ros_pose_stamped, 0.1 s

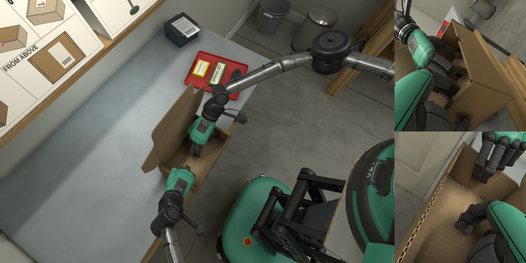R 485 19 16, -4 0 -100, 5 100 0, 52, tips 15 14 124, 24 82 125, 6 80 124, -10 40 64, -22 39 59. L 474 176 43, 32 -15 -94, -4 98 -17, 13, tips 15 -36 122, 24 -64 125, 7 -64 124, -10 -43 56, -22 -42 51. Base. Camera 355 321 814, 20 -38 -90, -83 -55 5
right_pose: {position: {x: 0.4853, y: 0.0193, z: 0.0165}, orientation: {x: -0.024, y: -0.999, z: 0.002, w: 0.021}}
right_gripper: {position: 0.0517}
right_thumb: {thumb_x: 0.0152, thumb_y: 0.0141, thumb_z: 0.1238}
right_index: {index_x: 0.0237, index_y: 0.0821, index_z: 0.1249}
right_middle: {middle_x: 0.0059, middle_y: 0.0796, middle_z: 0.1238}
right_ring: {ring_x: -0.0102, ring_y: 0.0403, ring_z: 0.0645}
right_little: {little_x: -0.0217, little_y: 0.0392, little_z: 0.0586}
left_pose: {position: {x: 0.4736, y: 0.1763, z: 0.0434}, orientation: {x: -0.033, y: 0.983, z: -0.081, w: 0.160}}
left_gripper: {position: 0.0129}
left_thumb: {thumb_x: 0.0151, thumb_y: -0.0360, thumb_z: 0.1222}
left_index: {index_x: 0.0241, index_y: -0.0640, index_z: 0.1249}
left_middle: {middle_x: 0.0065, middle_y: -0.0639, middle_z: 0.1240}
left_ring: {ring_x: -0.0102, ring_y: -0.0429, ring_z: 0.0562}
left_little: {little_x: -0.0222, little_y: -0.0422, little_z: 0.0509}
base: {forward: 0.0000, left: 0.0000, turn_left: 0.000}

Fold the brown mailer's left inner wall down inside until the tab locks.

right_pose: {position: {x: 0.4836, y: 0.0150, z: 0.0027}, orientation: {x: -0.023, y: -0.999, z: 0.012, w: 0.026}}
right_gripper: {position: 0.0586}
right_thumb: {thumb_x: 0.0152, thumb_y: 0.0102, thumb_z: 0.1241}
right_index: {index_x: 0.0238, index_y: 0.0839, index_z: 0.1252}
right_middle: {middle_x: 0.0060, middle_y: 0.0836, middle_z: 0.1257}
right_little: {little_x: -0.0211, little_y: 0.0393, little_z: 0.0579}
left_pose: {position: {x: 0.4755, y: 0.1749, z: 0.0403}, orientation: {x: -0.036, y: 0.978, z: -0.130, w: 0.158}}
left_gripper: {position: 0.0001}
left_thumb: {thumb_x: 0.0177, thumb_y: -0.0670, thumb_z: 0.1065}
left_index: {index_x: 0.0215, index_y: -0.0473, index_z: 0.1189}
left_middle: {middle_x: 0.0059, middle_y: -0.0536, middle_z: 0.1197}
left_ring: {ring_x: -0.0107, ring_y: -0.0432, ring_z: 0.0568}
left_little: {little_x: -0.0218, little_y: -0.0423, little_z: 0.0508}
base: {forward: 0.0000, left: 0.0001, turn_left: 0.000}
